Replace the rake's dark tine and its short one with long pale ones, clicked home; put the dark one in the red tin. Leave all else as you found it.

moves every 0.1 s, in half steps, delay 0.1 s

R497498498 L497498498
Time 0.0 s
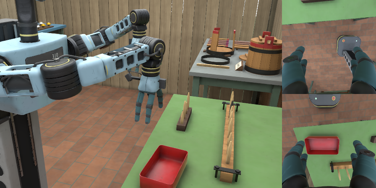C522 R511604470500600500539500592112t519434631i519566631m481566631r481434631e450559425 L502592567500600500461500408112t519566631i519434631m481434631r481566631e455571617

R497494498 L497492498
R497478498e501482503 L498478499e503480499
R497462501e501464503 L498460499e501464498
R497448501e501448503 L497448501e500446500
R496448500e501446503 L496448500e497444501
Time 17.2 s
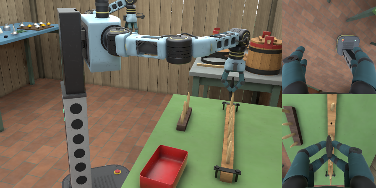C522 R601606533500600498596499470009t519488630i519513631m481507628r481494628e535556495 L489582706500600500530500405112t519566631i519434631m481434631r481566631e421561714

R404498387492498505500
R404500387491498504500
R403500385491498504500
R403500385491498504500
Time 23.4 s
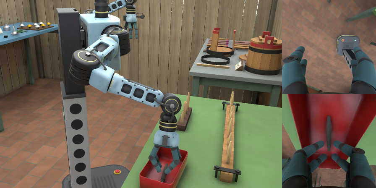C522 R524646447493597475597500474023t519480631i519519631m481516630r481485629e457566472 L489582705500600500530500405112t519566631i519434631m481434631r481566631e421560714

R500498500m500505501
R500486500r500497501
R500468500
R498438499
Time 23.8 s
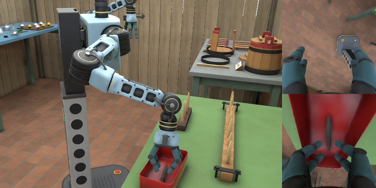C522 R524645447493597475597500474029t519477631i519522631m481522631r481479631e457566472 L489582705500600500530500405112t519566631i519434631m481434631r481566631e421560714

R497412501e480486507
R499388502e477482507
R501374510e483482506
R509374531503500499500e492482502
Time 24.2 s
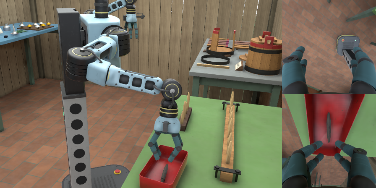C522 R524631447494597475597500474029t519477631i519522631m481522631r481478631e454563473 L489582705500600500530500405112t519566631i519434631m481434631r481566631e421560714

R518386560504500500500e504490498
R528418591507502500500
R536450612508502498500
R541478627510502499500
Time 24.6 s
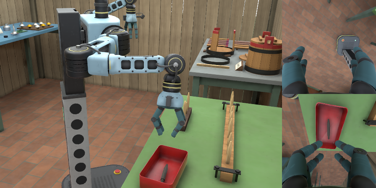C522 R527613457494597478596500474029t519477631i519522631m481522631r481478631e453561473 L489582705500600500530500405112t519566631i519434631m481434631r481566631e421560714

R543490635511502497500e552508482
R542496637511502497500e562510481
R542498637511502497500e570510481
R542498637511502497500
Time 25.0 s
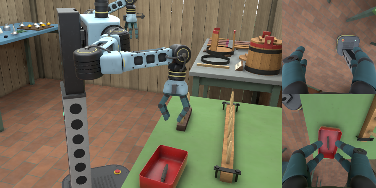C522 R534611479495598482596500473029t519477631i519522631m481522631r481478631e461562471 L489582705500600500530500405112t519566631i519434631m481434631r481566631e421560714

R542496637513502498500
R542498637513502498500
R541498638514502496500
R541498638512502495500
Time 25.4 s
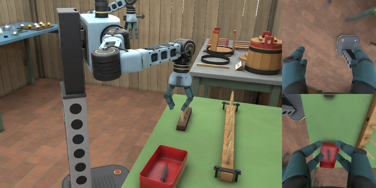C522 R541611501496599488596500472029t519477631i519522631m481522631r481478631e476561468 L489582705500600500530500405112t519566631i519434631m481434631r481566631e421560714

R541498638512502495500
R542498637512502495500
R541498638514502496500
R541500636514502496500
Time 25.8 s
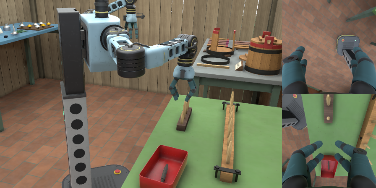C522 R548611523498600493596499470029t519477631i519522631m481522631r481478631e495559469 L489582705500600500530500405112t519566631i519434631m481434631r481566631e421560714

R539508630513502498500
R529538601
R518570568506502497500
R507596535
